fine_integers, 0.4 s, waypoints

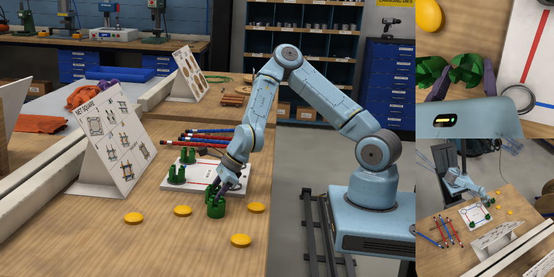R 554 145 28, 51 18 -84, 34 -94 0, 59. Camera 388 1427 616, 14 -94 -31, -99 -16 4
55416,14505,2843,-28836,-5004,-8431,5907

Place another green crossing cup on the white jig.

55467,14489,2705,-28852,-4933,-8444,5906
